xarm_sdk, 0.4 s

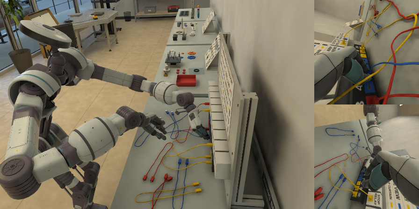R 684 -203 1082, 64 4 -76, 1 100 6, 8, tips 21 38 153, 23 79 155, 8 54 93. L 906 18 910, 65 -7 -76, 0 100 -10, 1, tips 23 -43 152, 24 -72 154, 9 -56 79. Base. Camera 837 -1181 1830, -15 85 -50, 99 14 -6
right.set_servo_cartesian([684.4, -203.4, 1082.4, 175.9, 40.0, 176.8])
right.set_gripper_position(58)
right.move_thumb(21.0, 37.8, 153.5)
right.move_index(23.2, 78.7, 155.1)
right.move_middle(8.4, 53.9, 93.1)
left.set_servo_cartesian([905.8, 17.9, 910.4, -172.6, 40.2, -175.0])
left.set_gripper_position(4)
left.move_thumb(22.6, -43.3, 152.4)
left.move_index(24.3, -72.2, 153.7)
left.move_middle(8.9, -56.3, 78.6)
base.move(0.0, 0.0, 0.0)

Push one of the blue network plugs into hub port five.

right.set_servo_cartesian([686.3, -203.3, 1081.3, 175.9, 39.9, 176.8])
right.set_gripper_position(62)
right.move_thumb(21.1, 37.6, 153.5)
right.move_index(23.4, 78.6, 155.0)
right.move_middle(8.3, 54.2, 92.7)
left.set_servo_cartesian([904.4, 19.0, 909.4, -172.6, 40.4, -174.8])
left.set_gripper_position(0)
left.move_thumb(23.7, -62.9, 145.6)
left.move_index(27.5, -53.2, 146.3)
left.move_middle(8.9, -56.3, 78.8)
base.move(0.2, 0.0, 0.0)
